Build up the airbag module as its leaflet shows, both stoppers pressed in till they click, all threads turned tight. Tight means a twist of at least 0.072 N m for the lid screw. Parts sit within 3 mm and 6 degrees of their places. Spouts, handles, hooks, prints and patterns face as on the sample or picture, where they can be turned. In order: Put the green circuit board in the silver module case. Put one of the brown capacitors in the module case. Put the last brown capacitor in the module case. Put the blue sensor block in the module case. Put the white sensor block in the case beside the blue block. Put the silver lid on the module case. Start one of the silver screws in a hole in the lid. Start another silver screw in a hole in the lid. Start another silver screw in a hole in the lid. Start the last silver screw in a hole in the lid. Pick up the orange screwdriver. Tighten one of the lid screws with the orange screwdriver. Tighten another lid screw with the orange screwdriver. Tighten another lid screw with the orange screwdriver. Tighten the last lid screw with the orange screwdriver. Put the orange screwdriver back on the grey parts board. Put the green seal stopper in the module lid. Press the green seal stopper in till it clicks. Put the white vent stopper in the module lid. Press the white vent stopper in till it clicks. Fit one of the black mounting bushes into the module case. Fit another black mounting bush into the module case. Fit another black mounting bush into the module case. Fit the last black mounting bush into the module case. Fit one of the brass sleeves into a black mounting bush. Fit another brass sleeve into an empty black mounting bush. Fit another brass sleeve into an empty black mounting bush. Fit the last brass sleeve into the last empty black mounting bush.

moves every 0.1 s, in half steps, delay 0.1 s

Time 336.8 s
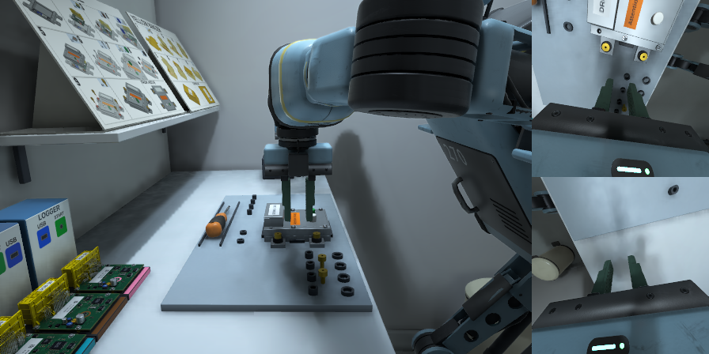C513 R519555517499600500400499507028e576510570 L512556405499600500600501494026e530495330

L528530460
L516530479
L504518494
L500508500
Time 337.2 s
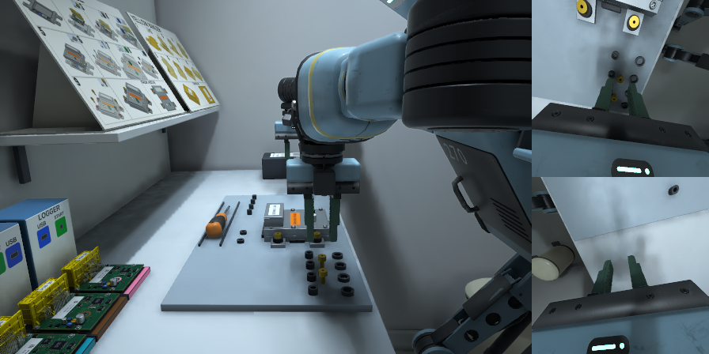C513 R519555517499600500400499507028e576509570 L519561395498600500600502494026e536497320

L500502500
hold
hold
hold
L500512500
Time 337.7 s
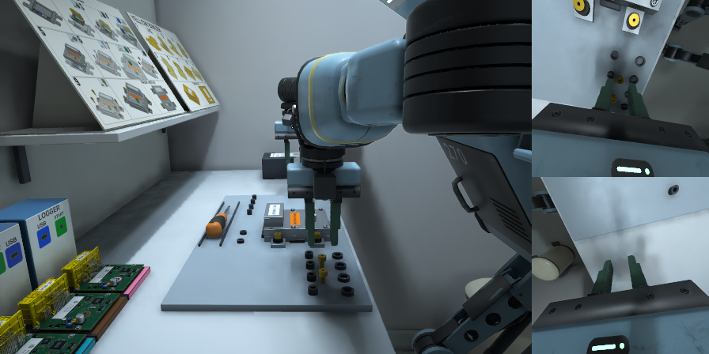C513 R519555517499600500400499507028e576509570 L519562395499600500600501494026e536498320

L499524498
L499528498
L502526499
L500520500
